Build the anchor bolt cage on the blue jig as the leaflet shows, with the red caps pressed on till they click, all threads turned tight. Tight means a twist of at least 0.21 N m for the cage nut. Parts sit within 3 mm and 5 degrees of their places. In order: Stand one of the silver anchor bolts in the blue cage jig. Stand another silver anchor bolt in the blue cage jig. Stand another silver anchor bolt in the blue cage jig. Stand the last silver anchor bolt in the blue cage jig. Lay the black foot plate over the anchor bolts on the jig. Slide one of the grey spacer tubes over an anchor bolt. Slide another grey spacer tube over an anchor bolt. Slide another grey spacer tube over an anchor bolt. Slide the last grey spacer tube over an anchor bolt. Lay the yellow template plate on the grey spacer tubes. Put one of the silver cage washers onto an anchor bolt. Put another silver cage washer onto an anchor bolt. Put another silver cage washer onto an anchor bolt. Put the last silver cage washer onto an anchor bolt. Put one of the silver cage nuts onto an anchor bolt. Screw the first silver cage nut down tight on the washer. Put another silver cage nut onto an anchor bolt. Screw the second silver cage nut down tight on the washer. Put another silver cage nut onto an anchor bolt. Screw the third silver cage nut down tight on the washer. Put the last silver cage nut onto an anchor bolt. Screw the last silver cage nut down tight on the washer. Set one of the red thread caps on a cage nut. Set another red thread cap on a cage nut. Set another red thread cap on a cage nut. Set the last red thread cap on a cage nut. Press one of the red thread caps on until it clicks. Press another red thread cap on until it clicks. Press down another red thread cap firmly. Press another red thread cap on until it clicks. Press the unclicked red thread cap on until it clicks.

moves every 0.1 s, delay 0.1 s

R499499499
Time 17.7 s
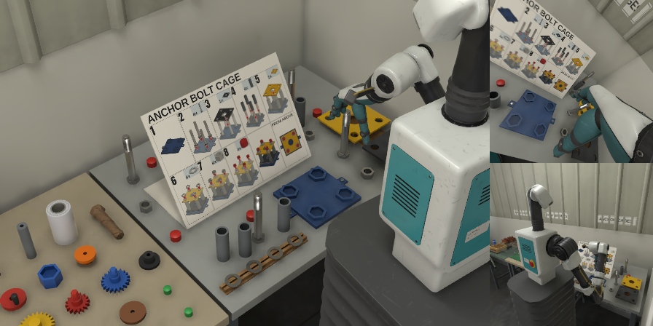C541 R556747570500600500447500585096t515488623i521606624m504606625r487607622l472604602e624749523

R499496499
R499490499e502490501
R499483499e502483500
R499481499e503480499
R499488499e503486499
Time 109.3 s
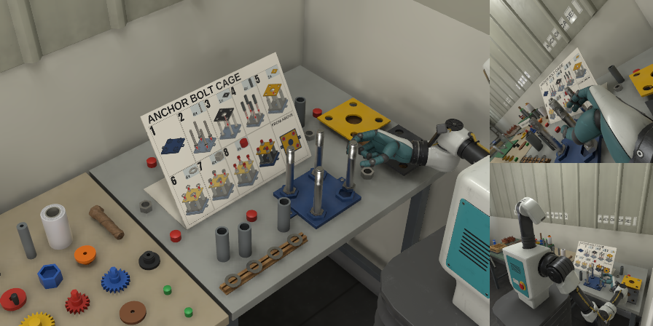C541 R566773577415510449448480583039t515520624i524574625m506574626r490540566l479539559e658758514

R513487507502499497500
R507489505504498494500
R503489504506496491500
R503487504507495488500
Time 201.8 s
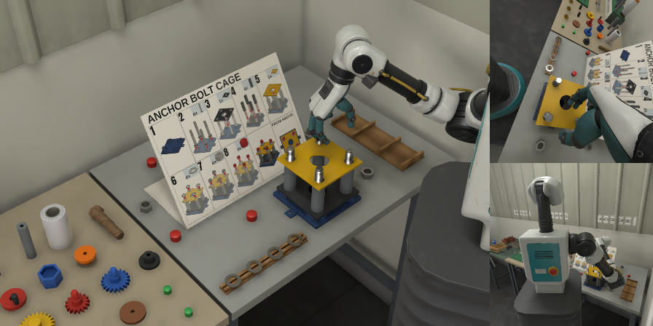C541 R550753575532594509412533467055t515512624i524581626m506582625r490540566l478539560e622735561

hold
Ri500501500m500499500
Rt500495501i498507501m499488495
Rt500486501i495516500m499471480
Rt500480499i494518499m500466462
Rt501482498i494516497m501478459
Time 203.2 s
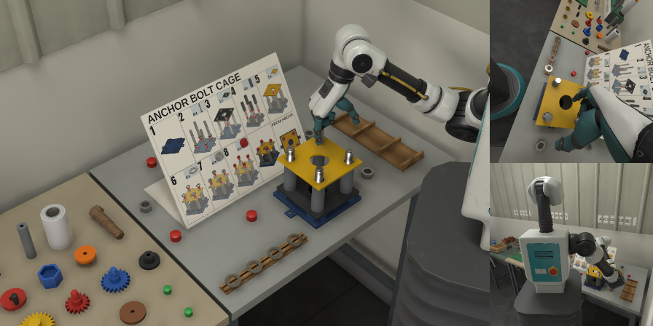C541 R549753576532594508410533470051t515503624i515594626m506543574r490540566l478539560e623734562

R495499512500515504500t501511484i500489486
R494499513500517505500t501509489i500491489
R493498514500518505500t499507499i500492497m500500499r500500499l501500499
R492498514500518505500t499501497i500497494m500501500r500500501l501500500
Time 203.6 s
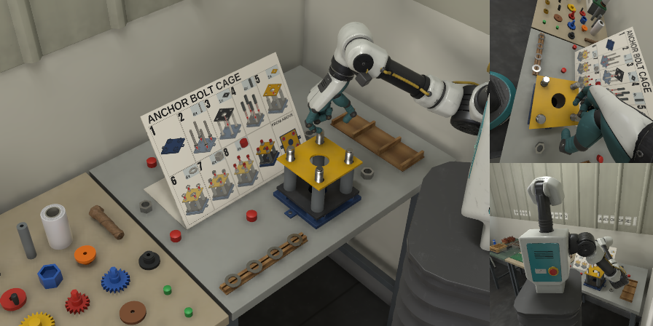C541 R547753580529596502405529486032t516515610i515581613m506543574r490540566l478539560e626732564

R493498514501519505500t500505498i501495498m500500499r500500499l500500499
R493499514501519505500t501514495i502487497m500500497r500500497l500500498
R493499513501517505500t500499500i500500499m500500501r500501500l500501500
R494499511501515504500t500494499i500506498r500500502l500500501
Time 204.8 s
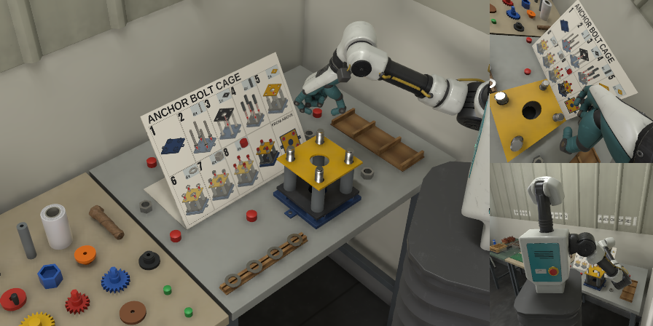C541 R542753590515599494406517529030t516516607i516578607m506544574r490540566l478539560e629731565

B495513503
B492524505
B489533506
B486541508
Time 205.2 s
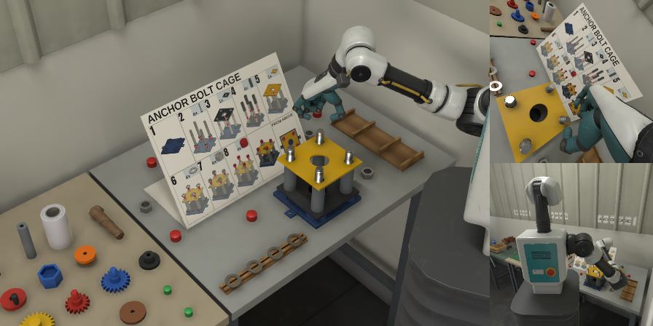C541 R541754583516599493406517528030t516516607i516578607m506544574r490540566l478539560e628732560

B484547509
B482552510
B481554511
B481554511
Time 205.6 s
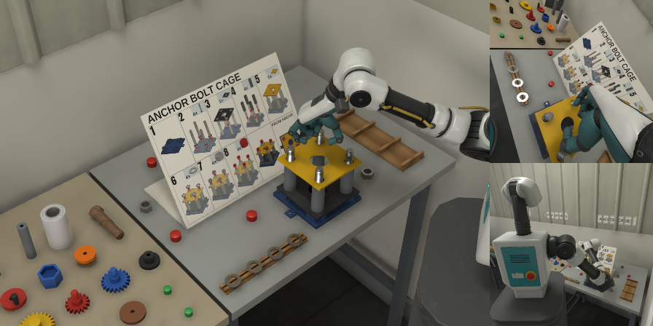C541 R536753555516599494405517525030t516516607i516578607m506544574r490540566l478539560e624732534

B481554511
B482551510
B484546509
B486541508
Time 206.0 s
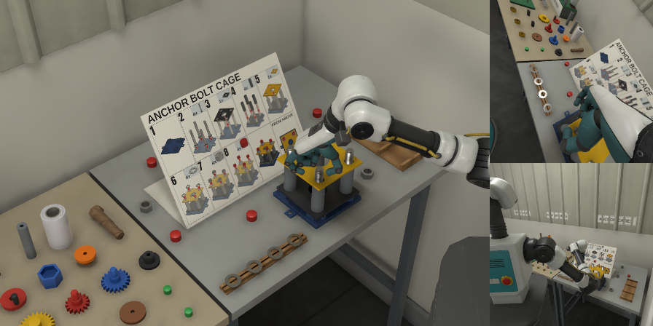C541 R533753530516599495404517523030t516516607i516578607m506544574r490540566l478539560e622731512

B489533507
B492523505
B495514503
hold
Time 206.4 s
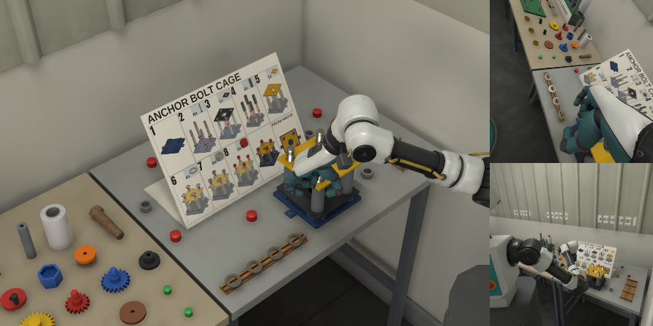C541 R532753518516599495404517521030t516516607i516578607m506544574r490540566l478539560e621731502

hold
hold
hold
hold
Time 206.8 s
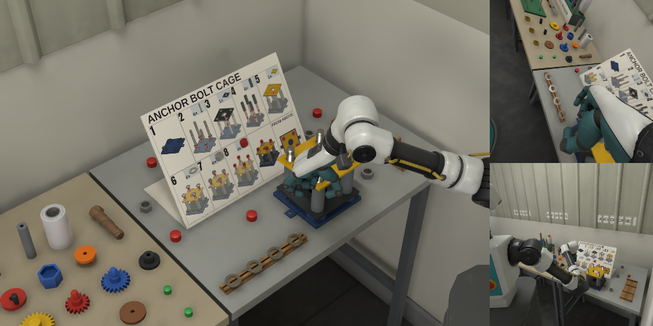C541 R532754519516599495404517521030t516516607i516578607m506544574r490540566l478539560e621731501

hold
hold
hold
hold
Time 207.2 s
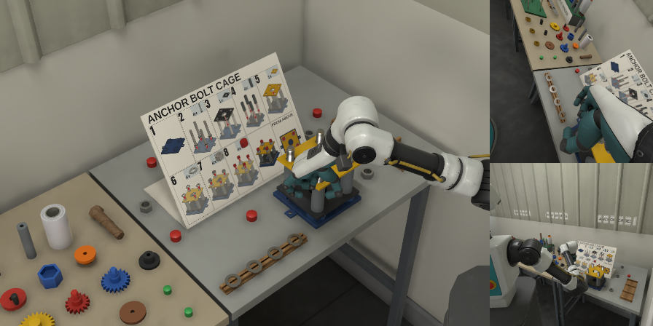C541 R532753517516599495404517521030t516516607i516578607m506544574r490540566l478539560e620731501

hold
hold
hold
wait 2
R498505501500503501500
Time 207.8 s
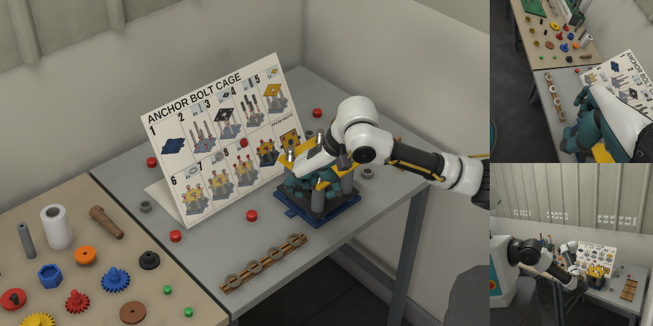C541 R532753518516599495404517521030t516516607i516578607m506544574r490540566l478539560e620731501

R497513504501506502500
R496523507501510502500
R494529509502513503500
R493535511502517504500
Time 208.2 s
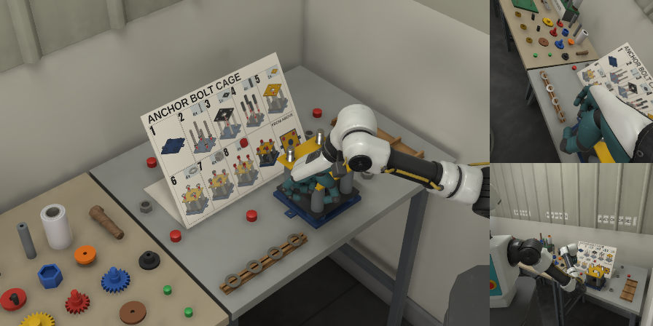C541 R530761520513599494406514532030t516516607i516578607m506544574r490540566l478539560e620735495

R493539513503518504500
R493542514503519504500
R492542514504519504500
R492542514504519504500
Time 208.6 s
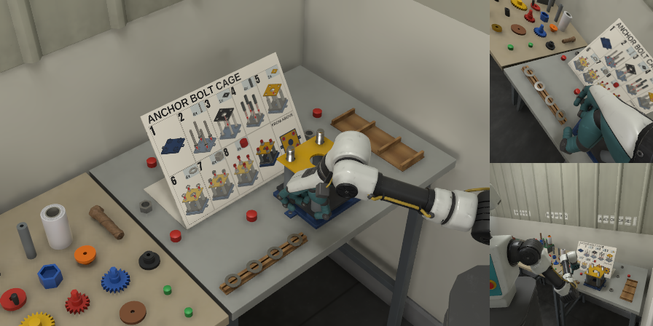C541 R527777526506600495417508555030t516516607i516578607m506544574r490540566l478539560e617742485

R492539514504519503500
R493535512504517503500
R493530510504514503500
R495523507503511502500
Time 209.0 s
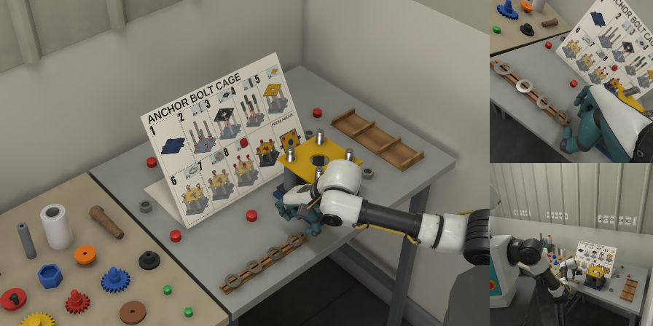C541 R524791531501600498431502572030t516516607i516578607m506544574r490540566l478539560e612745477

R497516505502508501500
R498507502
R499502500
hold
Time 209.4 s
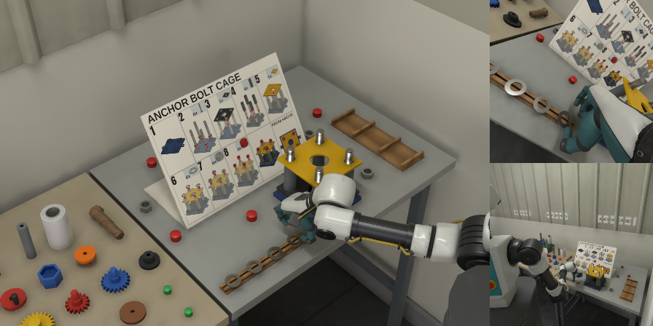C541 R523796533501600500436501577030t516516607i516578607m506544574r490540566l478539560e609746475

hold
R500507498501500501500
R500516498
R501519498
R500514499
